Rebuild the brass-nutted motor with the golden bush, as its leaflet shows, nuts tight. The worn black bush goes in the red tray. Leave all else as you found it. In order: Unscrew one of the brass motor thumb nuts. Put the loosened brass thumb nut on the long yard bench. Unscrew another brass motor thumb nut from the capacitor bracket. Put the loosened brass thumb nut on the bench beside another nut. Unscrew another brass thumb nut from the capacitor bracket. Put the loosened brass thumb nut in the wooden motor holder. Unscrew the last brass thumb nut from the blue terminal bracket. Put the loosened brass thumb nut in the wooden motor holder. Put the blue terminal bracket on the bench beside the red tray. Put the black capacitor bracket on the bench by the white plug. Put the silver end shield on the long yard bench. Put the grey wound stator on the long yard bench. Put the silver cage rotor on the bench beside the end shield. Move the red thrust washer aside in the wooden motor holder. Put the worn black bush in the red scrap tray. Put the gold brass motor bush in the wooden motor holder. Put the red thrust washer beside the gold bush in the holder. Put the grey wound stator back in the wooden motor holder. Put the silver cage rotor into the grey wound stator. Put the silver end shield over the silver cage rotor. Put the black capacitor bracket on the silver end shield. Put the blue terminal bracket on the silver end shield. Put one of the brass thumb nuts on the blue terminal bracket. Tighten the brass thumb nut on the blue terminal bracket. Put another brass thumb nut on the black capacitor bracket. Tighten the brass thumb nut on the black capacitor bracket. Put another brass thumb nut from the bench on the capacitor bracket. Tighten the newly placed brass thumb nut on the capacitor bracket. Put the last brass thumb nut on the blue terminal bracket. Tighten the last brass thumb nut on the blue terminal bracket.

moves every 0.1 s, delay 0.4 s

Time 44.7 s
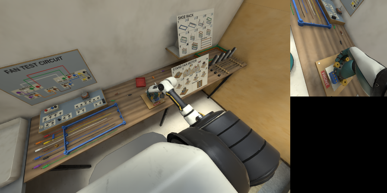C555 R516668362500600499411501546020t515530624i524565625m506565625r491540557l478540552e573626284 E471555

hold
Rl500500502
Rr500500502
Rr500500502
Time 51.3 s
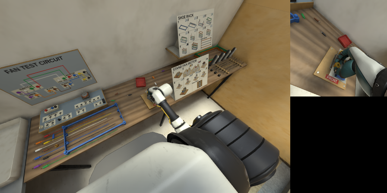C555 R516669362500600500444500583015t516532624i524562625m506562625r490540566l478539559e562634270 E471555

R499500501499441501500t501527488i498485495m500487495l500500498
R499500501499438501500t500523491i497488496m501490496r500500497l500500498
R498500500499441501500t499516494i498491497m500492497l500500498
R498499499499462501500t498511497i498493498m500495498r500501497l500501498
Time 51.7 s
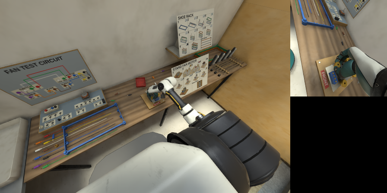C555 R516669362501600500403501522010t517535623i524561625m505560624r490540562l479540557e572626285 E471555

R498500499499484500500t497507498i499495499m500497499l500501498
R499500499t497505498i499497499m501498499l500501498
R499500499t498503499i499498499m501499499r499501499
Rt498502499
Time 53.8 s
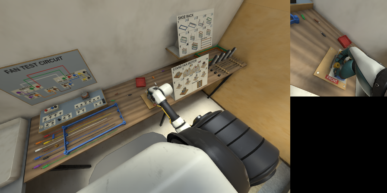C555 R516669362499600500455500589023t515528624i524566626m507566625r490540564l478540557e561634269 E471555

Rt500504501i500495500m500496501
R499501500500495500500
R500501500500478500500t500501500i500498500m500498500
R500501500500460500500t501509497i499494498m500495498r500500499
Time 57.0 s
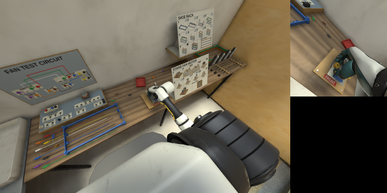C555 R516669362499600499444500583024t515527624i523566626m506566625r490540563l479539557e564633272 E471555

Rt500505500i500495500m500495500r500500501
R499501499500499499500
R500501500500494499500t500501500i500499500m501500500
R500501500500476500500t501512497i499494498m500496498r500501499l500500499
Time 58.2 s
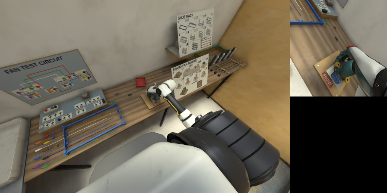C555 R516669362501600500412501547012t517535623i523561625m506561624r491540563l479539556e572627281 E471555

R498499500499464501500t498510497i499494498m501495498l500501498
R498499499499485500500t498509497m501496498r499501498
Rt498507498i499496499m500497499l500501499
Rt498506498i499497499m500498499l500501499
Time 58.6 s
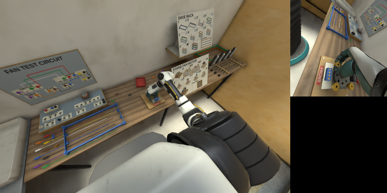C555 R516669363500600501405501470012t517534623i524561625m505561624r491540560l479540554e563623298 E471555

Rt499505498r500502499
hold
Rt499507498m500497499
R499499500t499512497i499495499m500495499
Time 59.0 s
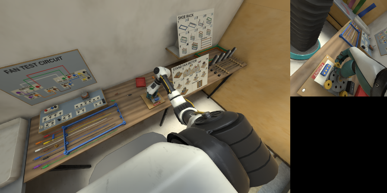C555 R516669362500600500419500441014t515533624i524561625m506562625r490540557l479541552e554622304 E471555

Rt500515496i499493498m500494498r500501500
Rt500515495m500493497
Ri499492498
Rt499512496i499493498r499500499
Rt499510497i499494498m500495498
R499499499501501500500t500505499i499498499m500498499r500500499
R499498499501502500500t500499500i500501500m500501500r501500500
R500498499500519500500t500498500i500503500m500503500
R500498500500542500500t500497500i500504500m500504500
R501500498500556500500m500503500
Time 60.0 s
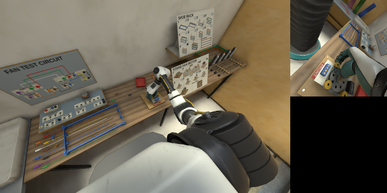C555 R516669362500600500419500441013t515533624i524561625m507562625r490543556l478542551e554622304 E471555

R500500497500558500500
R499501497500557500500t500499500i500501500r500499504l500499501
R498501498501556500500t500499500l500498505
R498502499501556500500r499500505l500499504
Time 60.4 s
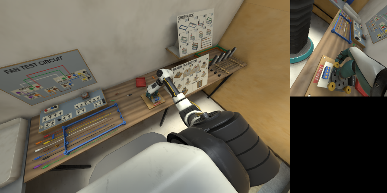C555 R516668363500600500403500474020t515530624i524565625m507565625r491543556l478542551e562623299 E471555

R499503499501556500500t500499500r499499505l500499503
R499504499501555500500t500499500m500501500r499500503l500500502
R499503498501540499500r500500502
R499502499501520499500r500500502l501500502
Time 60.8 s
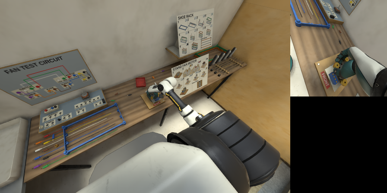C555 R516668362500600499413501549022t515529624i524566625m507566625r491542560l478540554e573626283 E471555

Rr500499503
Rr500499501l500500502
Rr500499501l500500502
hold
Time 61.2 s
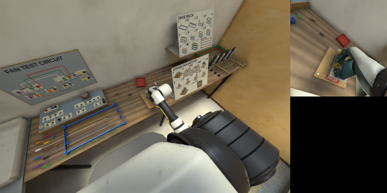C555 R516668362499600500458499591024t515528624i524566625m507567625r490541564l478540557e560634269 E471555

hold
R500502499
hold
hold
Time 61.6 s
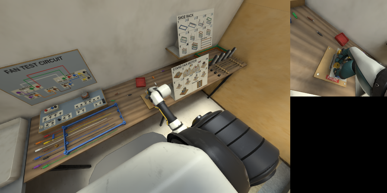C555 R516669362499600501460499592024t515528624i524566625m507567625r490540566l478540559e558635268 E471555

hold
Rt500504500i500495500m500496500
R499501500499495500500
R499501500499478500500m500496500
R500501500500460499500t501510497i499495498m499496498r500500499l501500499
R500501500500449500500t502520493i498491496m499492496r500500497l501500497
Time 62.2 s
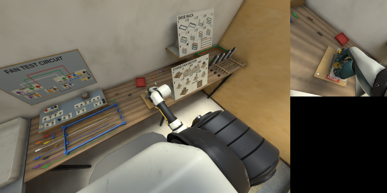C555 R516669362500600501460499592024t515528624i524566625m507567625r490540566l478540559e558635268 E471555

R500500500500445501500t503526489i498487495m499488494r500500497
R500499500500443501500t502526489i498486495r500500497
R499499501500442501500t502527487i497485494m500487494r500500497l500500498
R499499501499441501500t502527488i497484494m500486494r500500497l500500498
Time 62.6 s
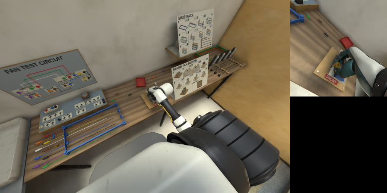C555 R516669362501600500437500578015t516532624i524562625m506563625r490540565l479540559e566632273 E471555

R498499501499439501500t502526489m500487495l500501498
R498499500499442501500t501523490i498485495m500488495r500501497l501501498
R498499499499461501500t500520492i498488496m500490496l500501498
Rt500516494i498491497m500493497r500501498l500501498
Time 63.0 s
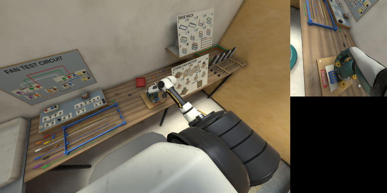C555 R516669362501600500401501512011t516535623i524561625m505562624r490540562l479540556e571624289 E471555

R499499498500496500500t499512496i498493498m500495498r500501498l500500498
Rt499509498i498495499m501497499l500501498
Rt499507498i499496499m501497499
R499499499500501500500t500504499i500498499m500499499l500501500
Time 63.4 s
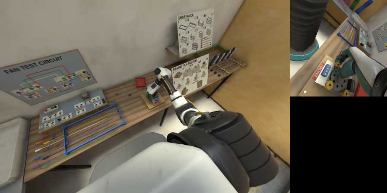C555 R516669362500600500417500444011t516535623i525561625m506561624r490540559l479541553e556622303 E471555

R499499500500502500500t501501500i501500500m499500500r500500501l500499501
R499499500500517499500t501499500i500502500m499502500l500499501
R500499499501540499500t501497500i500504500m500503500
R500499498501555500500t500498499m500502499
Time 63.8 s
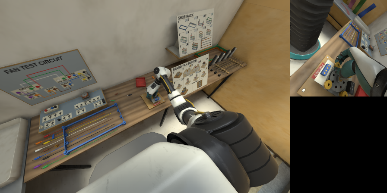C555 R516669362500600500419500441014t515533624i524561625m506562625r490541557l478542551e555622304 E471555

R500499497500558501500
R499500498500557501500t500498500m500500501r500500502l501500502
R498501499500557500500l501499503
R498502499501556500500m500501501l501499504
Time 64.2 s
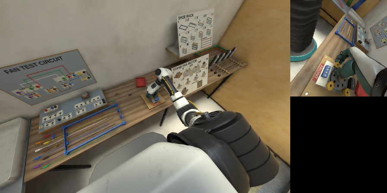C555 R516669363501600500407501462018t515531624i525564625m505564625r490541558l478541552e561623300 E471555

R498502499501555500500i499501500m501501500r500500502l500499504
R499503499501555499500l500499504
R499503499501542499500t500499500r500500502
R499502499501521499500r500500502
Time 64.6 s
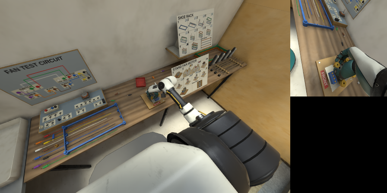C555 R516668362500600499408501539021t515529624i525565625m505565625r490541559l479541554e573626284 E471555

Rl500500501
R500502500500501499500r500500502
hold
R499501499r500500502
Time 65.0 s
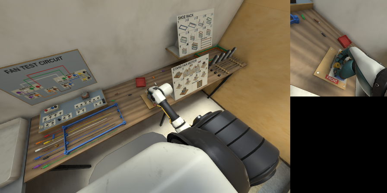C555 R516669362499600500455500589023t515528624i524566625m506566625r490541561l479539558e561634269 E471555

Rt500503500i500496500m500496500r500499502
hold
R499501500500494500500i500496500
R499501500500476500500t500499500i500499500m500499500
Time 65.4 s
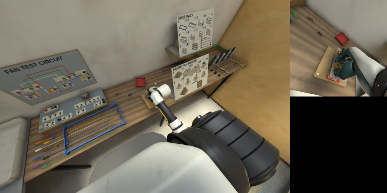C555 R516669362499600500460500592023t515527624i524566625m506566625r490541564l478539559e558635268 E471555

R500501500500458499500t501511497i499495498m500495497r500500499l501500499
R501501499500448500500t503526490i498488495m499488494r500500497l501500497
R500500500500445501500t504536483i497482493m499482491r500500497
R499500500499443501500i497482493r500500497
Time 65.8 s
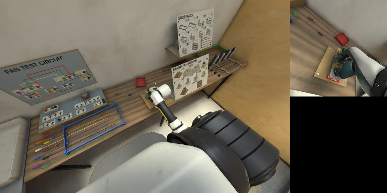C555 R516669362500600500455500589018t515530624i524563625m506563625r491540566l478539559e562634270 E471555

R499499500499442501500i497481493m499482492r500500497l500500498
R499499500499440501500t503530486i497482493m499484493r500500497l501501498
R499500500500438501500t502526488i498486495m500487494l501501498
R498499500500443501500t501520492i498489496m501490496r499500497l500501498
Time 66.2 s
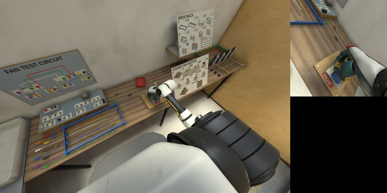C555 R516669362501600500412500548012t516535623i524561625m506561624r491540563l479539557e572627281 E471555

R498499499499465500500t500514495i499492497m501493497l500500498
R499499499499486500500t499510497i499494498m501495498r500501498l500500498
Rt498507498i499496499m501497499l500501498
Rt498505498i499497499m500498499
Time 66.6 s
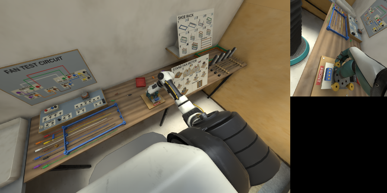C555 R516669362500600500405500469011t516535623i523561625m505560624r491540560l479540554e563623298 E471555

Rt499503499i499498499m500499499r499502499
Rt500505499m500498499
Rt500510497i499495498m500495498
Rt501516495i499492498m500492497r500501500
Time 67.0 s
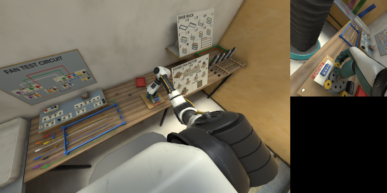C555 R516669362499600500419499441013t516533623i524561625m506561625r491540557l479541552e554621304 E471555

R500499499t501516494i499491497
Rt501516495m500491497r500501499
Rt501515495m500492497
Ri498492498
Rt500512496i499494498m500494497
Rt500505499i499497499m500497499
R500499499501502500500t500499500i500500499m500501500
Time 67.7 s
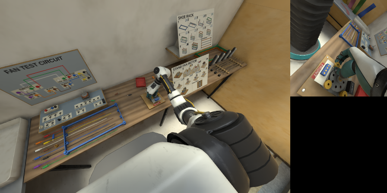C555 R516669362500600500419499441012t515533623i524561625m506561625r490543556l478541551e554622304 E471555

R500498499501519499500t500497500i500502500m500502500
R500498499500542499500t500497500i500503500m500503500
R500499498500556500500
R500500498500558501500t500499500
R499501498501558501500
R498501499501557500500m500499499
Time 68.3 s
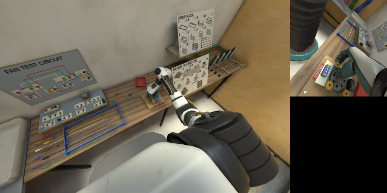C555 R517668362501600500407501464018t515530624i524564625m506564626r490543556l478541551e562623299 E471555

R498501499501556500500
R498502499501556500500
R498503499501555500500m500502500r500498502l500499502
R498502499501540500500t500499500r500499504l500499503
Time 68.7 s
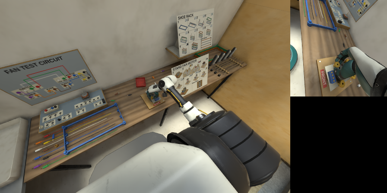C555 R517668362500600500405501532020t515530624i524565625m506565626r490543556l478541551e573624287 E471555

R499502499501520499500t500498500i500501500l500499503
Rt500498501r500499506l501499505
Rr500499505
Rr500499505l500500503
